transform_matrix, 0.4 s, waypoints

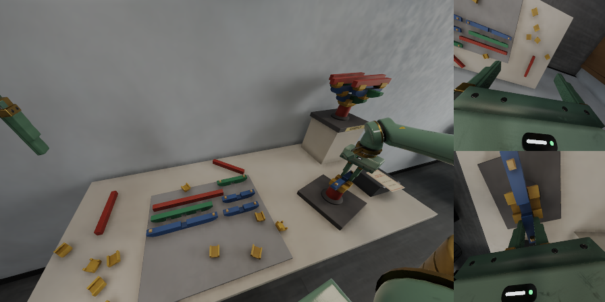R 339 -653 140, 0 0 -100, 99 15 0, 19. L 471 249 440, 0 0 -100, 0 100 0, 110. Base. Head -23 38. Camera 141 -34 599, 73 -31 -62, -39 -92 0
right matrix: -0.149 0.989 0.003 0.339 0.989 0.149 0.000 -0.653 0.000 0.003 -1.000 0.140; gripper: 0.019
left matrix: -1.000 -0.002 -0.003 0.471 -0.002 1.000 -0.001 0.249 0.003 -0.001 -1.000 0.440; gripper: 0.110
base: 0.000 0.000 0.000
head: -0.400 0.662

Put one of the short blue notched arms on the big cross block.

right matrix: -0.149 0.989 0.003 0.339 0.989 0.149 0.001 -0.653 0.000 0.003 -1.000 0.141; gripper: 0.032
left matrix: -1.000 -0.002 0.001 0.470 -0.002 1.000 0.000 0.249 -0.001 0.000 -1.000 0.440
head: -0.399 0.665
